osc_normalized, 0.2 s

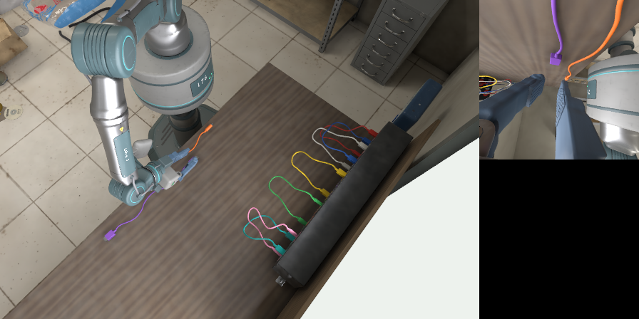R 298 -314 64, 14 84 -53, -96 24 13, 26. Base. Camera 658 -609 1067, -18 34 -92, 87 50 1

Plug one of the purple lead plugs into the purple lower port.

[0.013, 0.008, -0.101, 0.017, -0.007, 0.000, 0.42, 0.000, 0.000, 0.000]
